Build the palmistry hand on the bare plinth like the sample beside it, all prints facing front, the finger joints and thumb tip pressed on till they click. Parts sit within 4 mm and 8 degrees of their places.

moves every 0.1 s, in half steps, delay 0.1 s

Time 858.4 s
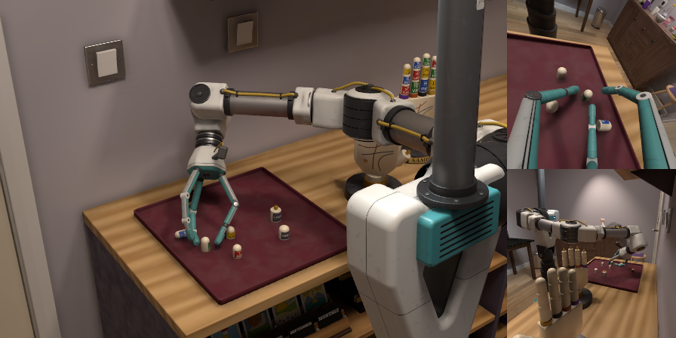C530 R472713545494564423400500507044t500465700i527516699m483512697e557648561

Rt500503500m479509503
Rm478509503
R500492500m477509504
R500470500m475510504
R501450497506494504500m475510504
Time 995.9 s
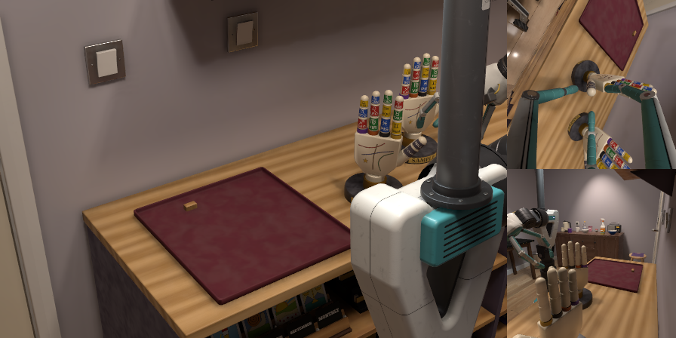C530 R600670588443578527458444572063t500462699i533519699m467519699e686661503

R529458486
hold
hold
hold
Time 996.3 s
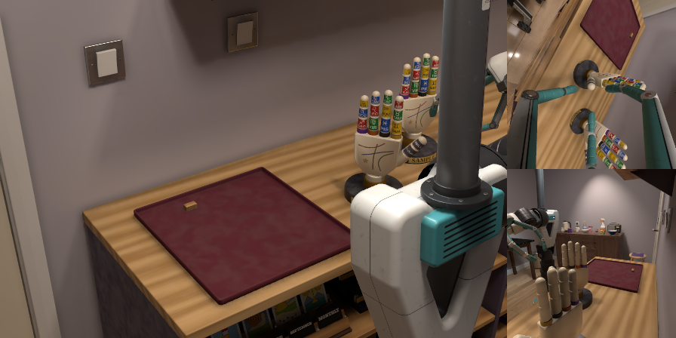C530 R604664586443578527458444572064t500462699i533519699m467520699e686661503

hold
hold
hold
hold
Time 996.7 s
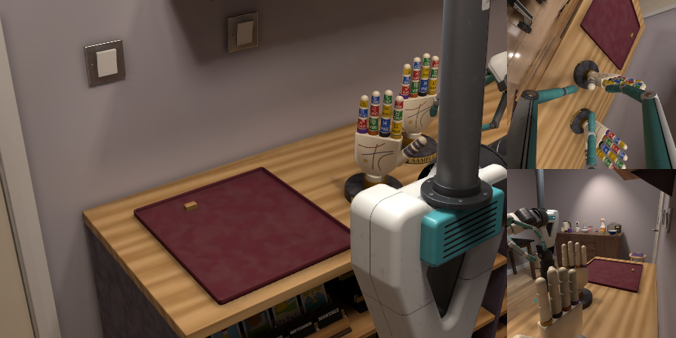C530 R604664586443578527458444572064t500462699i533519699m467520699e686661503

hold
hold
hold
hold
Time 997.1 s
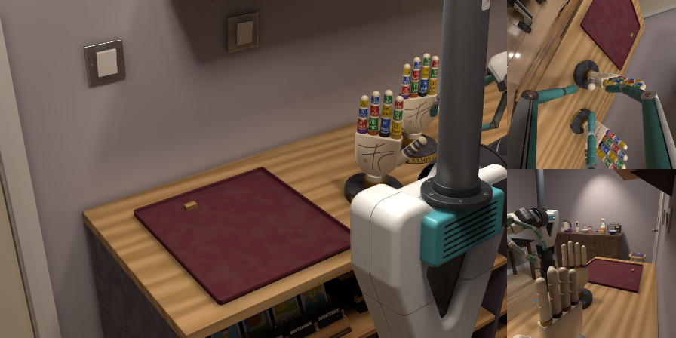C530 R604664586443578527458444572064t500462699i533519699m467520699e686661503

done
